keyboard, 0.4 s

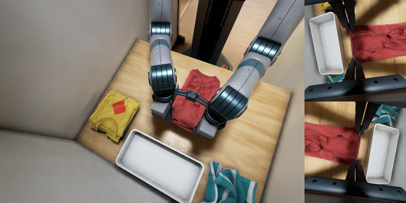R -14 663 155, 3 97 -23, -45 -20 -87, 4. L 96 663 99, -19 97 -12, 44 20 87, 4. Camera 812, -12 94 33, 99 12 0

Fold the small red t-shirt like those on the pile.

R> d2 r39 w1 k5 j2 x2 L> d1 r39 w2 k5 j3 x2
